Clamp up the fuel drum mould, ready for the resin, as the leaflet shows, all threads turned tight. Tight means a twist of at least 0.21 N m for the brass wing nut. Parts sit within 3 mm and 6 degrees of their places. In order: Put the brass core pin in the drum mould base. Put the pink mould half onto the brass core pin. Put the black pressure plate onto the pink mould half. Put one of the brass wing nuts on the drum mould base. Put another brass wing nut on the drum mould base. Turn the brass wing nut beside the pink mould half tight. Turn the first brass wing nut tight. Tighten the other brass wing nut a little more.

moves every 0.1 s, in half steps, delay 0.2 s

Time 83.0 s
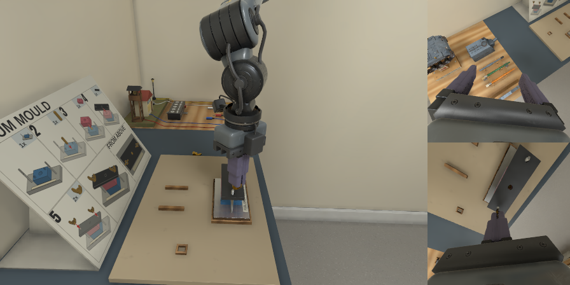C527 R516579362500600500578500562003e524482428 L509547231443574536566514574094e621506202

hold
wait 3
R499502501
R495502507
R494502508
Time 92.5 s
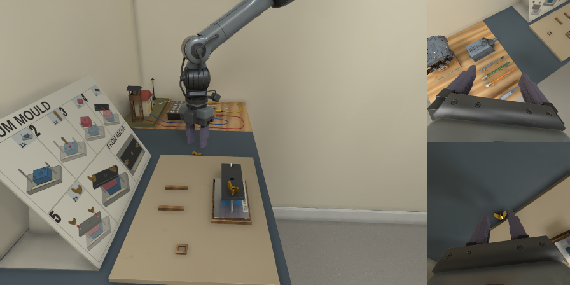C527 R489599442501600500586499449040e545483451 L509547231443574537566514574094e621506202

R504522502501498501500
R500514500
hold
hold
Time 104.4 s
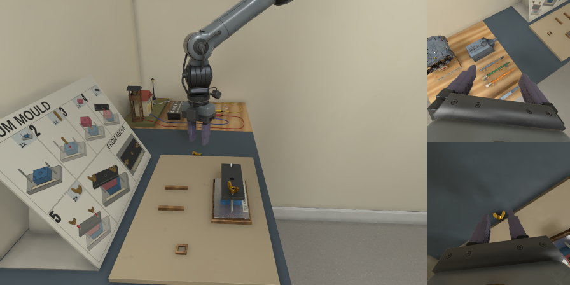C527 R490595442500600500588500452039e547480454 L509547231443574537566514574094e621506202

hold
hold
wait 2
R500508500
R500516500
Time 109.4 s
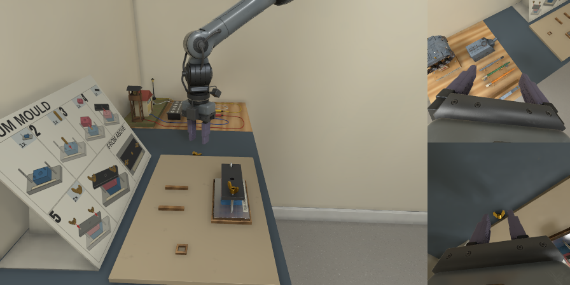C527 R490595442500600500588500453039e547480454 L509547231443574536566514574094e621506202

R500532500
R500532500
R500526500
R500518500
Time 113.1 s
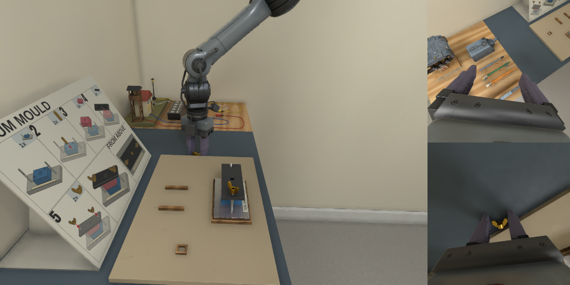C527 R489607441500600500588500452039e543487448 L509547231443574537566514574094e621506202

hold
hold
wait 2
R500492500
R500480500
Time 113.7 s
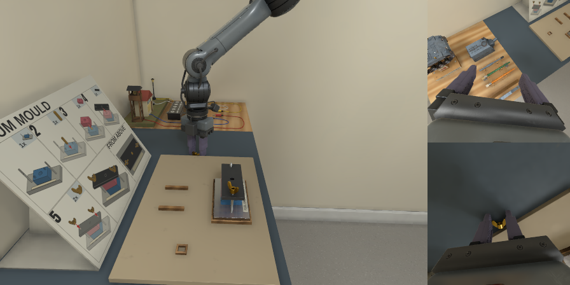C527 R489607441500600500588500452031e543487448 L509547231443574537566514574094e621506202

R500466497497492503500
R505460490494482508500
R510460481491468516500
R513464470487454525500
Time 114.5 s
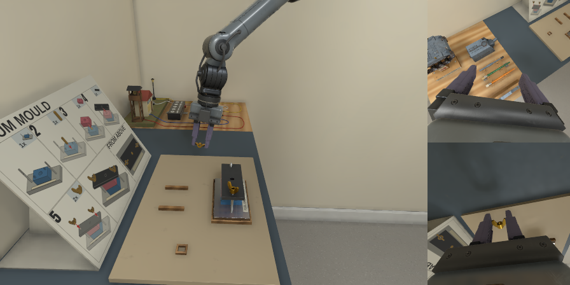C527 R493594431477596482597523501031e561476462 L509547231443574537566514574094e621506202

R524480446498426561500
R523478447504430564500
R523476447511434569500
R524476449513440572500
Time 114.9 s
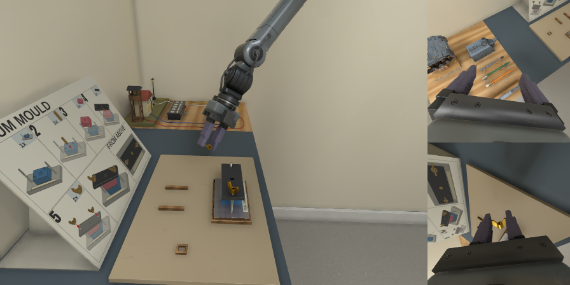C527 R498589419453580462564560548031e573474467 L509547231443574537566514574094e621506202

R527476449516446574500
R525474448520450579500
R525474448524456583500
R527476449527462584500e486556478
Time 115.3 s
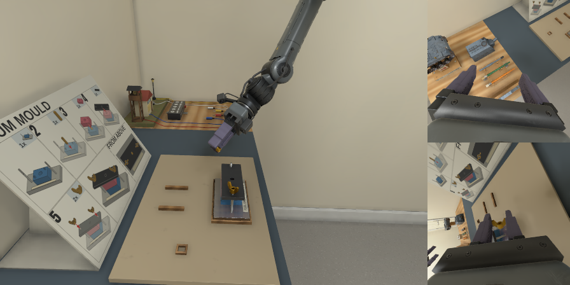C527 R503583408435554446499570571031e577479467 L509547231443574536566514574094e621506202

R528474451528470585500e485566471
R525474453530478584500e486574464
R525482456527484575500
R520490463522490563500
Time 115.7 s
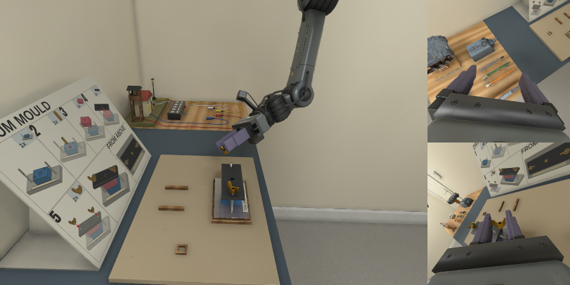C527 R509577398425521438446534577031e574492461 L509547231443574536566514574094e621506202

R516498473516494548500e512558468
R509504484510498529500e521542478
R506508495504500513500e518524487
R501508499501500504500e510512493
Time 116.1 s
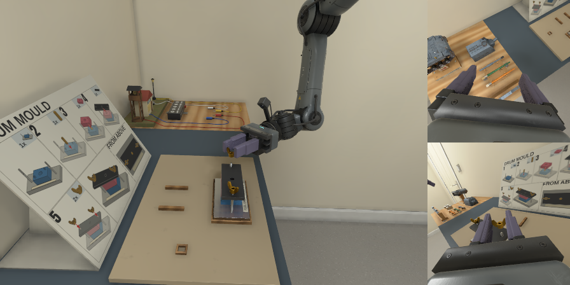C527 R513576391424501435435502576031e576504455 L509547231443574536566514574094e621506202

hold
hold
hold
hold
hold
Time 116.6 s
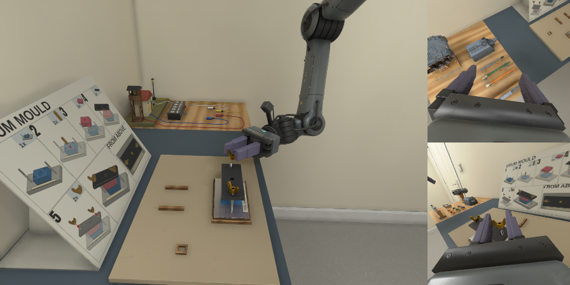C527 R513577391424500435435500576031e577506454 L509547231443574536566514574094e621506202

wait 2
R499502501
R499506501500500497500
R499510501
R501510501499498499500
R501508499
R500506500
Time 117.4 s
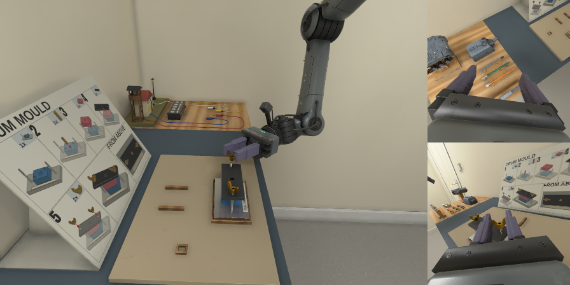C527 R513579392424501435435501576031e577506453 L509547231443574536566514574094e621506202

R500504500
R500504500
hold
R500502500
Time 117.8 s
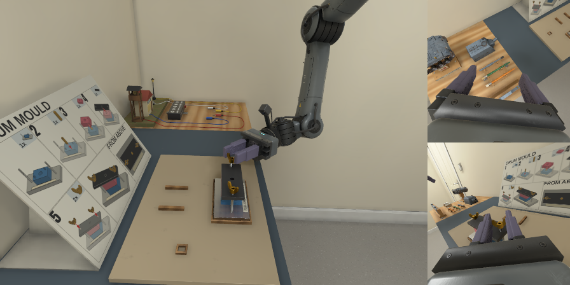C527 R513580392424501435435501576031e577507452 L509547231443574536566514574094e621506202

R500502500
R500504500
hold
hold
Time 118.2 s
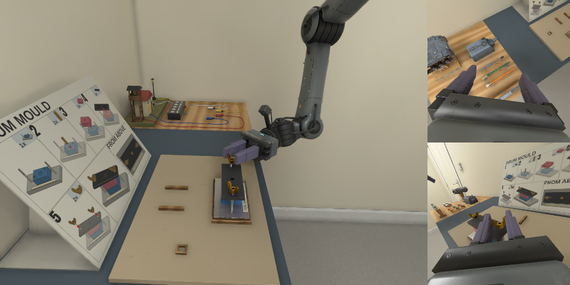C527 R513580392424500435435501576031e577508452 L509547231443574537566514574094e621506202

hold
hold
R500506500
R500508500501502499513
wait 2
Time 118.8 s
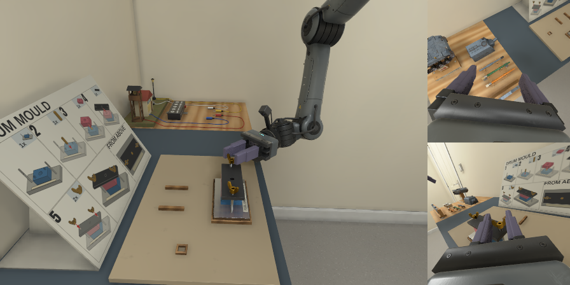C527 R513580392424500435435501576031e577508452 L509547231443574537566514574094e621506202

hold
hold
hold
hold
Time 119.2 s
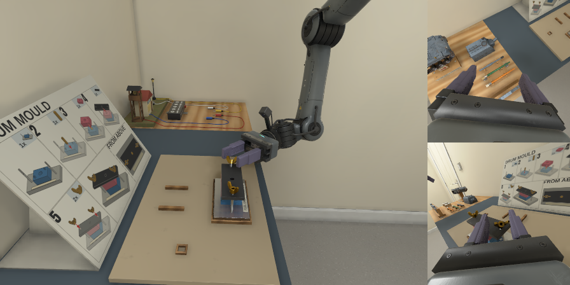C527 R513581392424501435435501576044e577509451 L509547231443574536566514574094e621506202

hold
R500500500500500500460
R500500500500500500460
R500500500500500500460
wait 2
R500500500500500500464
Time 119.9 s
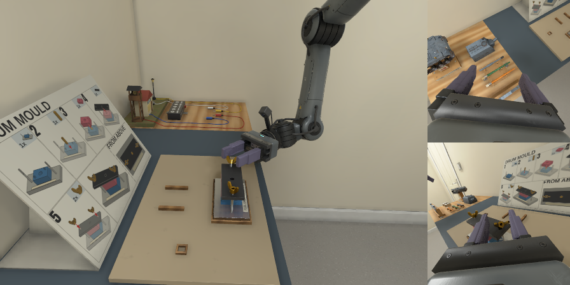C527 R513581392424501435435501576035e577508451 L509547231443574536566514574094e621506202

hold
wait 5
R501496501
R501492501501500499500
R503492503508500490500
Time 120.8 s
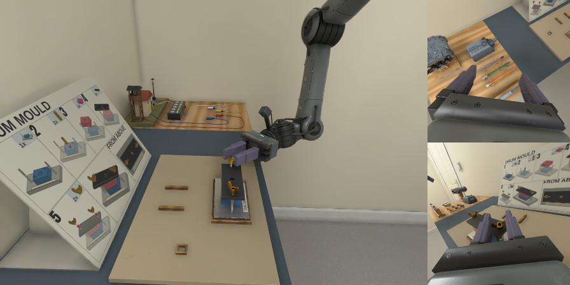C527 R513581392424501435435501576030e577508452 L509547231443574536566514574094e621506202

R505492506515500481500
R508496509529500469500
R511504509541498455500
R514506509545498449500
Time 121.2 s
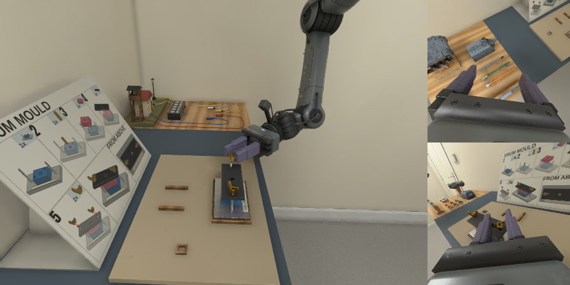C527 R514579393425519437436501577030e577495460 L509547231443574537566514574094e621506202

R516504509542498448500
R515504508533498459500
R511502506524498473500
R505502503514498485500
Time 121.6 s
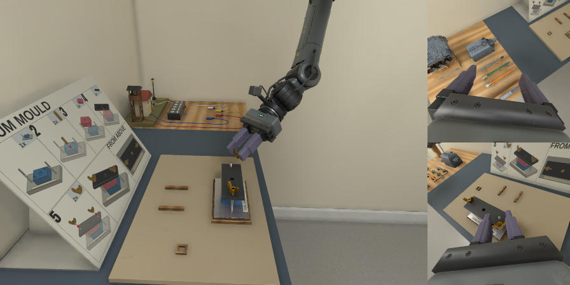C527 R516580395440561449435500576030e580476468 L509547231443574537566514574094e621506202

R501500501
hold
hold
hold
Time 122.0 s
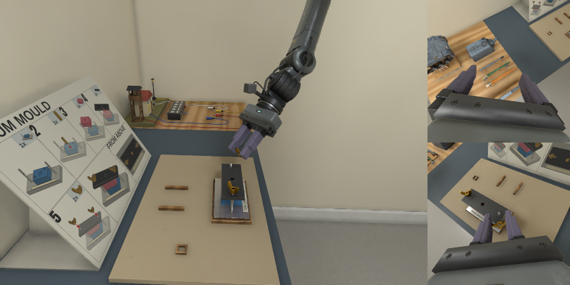C527 R517580395444568452435500576030e581474469 L509547231443574536566514574094e621506202

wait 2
R497500497499500501500
R492500494497500503500
R485502489497500505500
R481502485495500507500
R480502481493500507500
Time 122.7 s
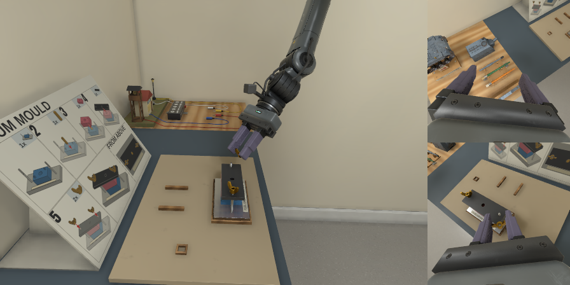C527 R516580394443566451435500576030e579475468 L509547231443574536566514574094e621506202

R480502481493502507500
R484502488495502507500
R490500492
R495500497499500501500
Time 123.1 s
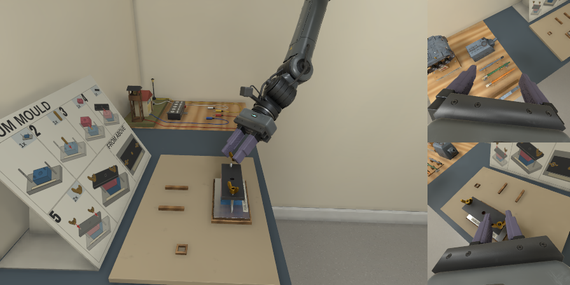C527 R512581390440561449435500576030e576479467 L509547231443574536566514574094e621506202

hold
hold
hold
R500502500
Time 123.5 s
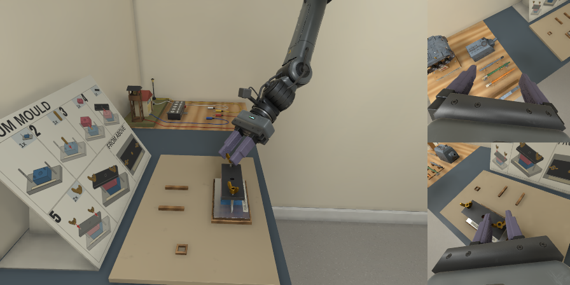C527 R511581390439560448435500576030e576480466 L509547231443574536566514574094e621506202

R500504500
R500506500
R500506500
R500504500
R500504500
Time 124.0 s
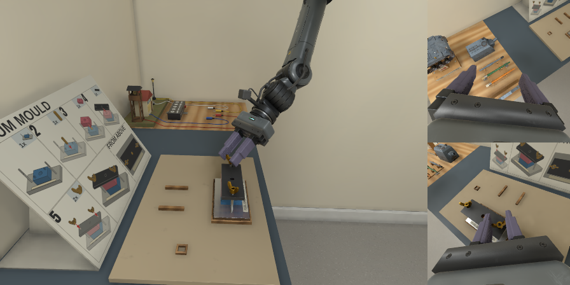C527 R511582390439560448435500576030e575480466 L509547231443574536566514574094e621506202

hold
R500504500
hold
R500504500
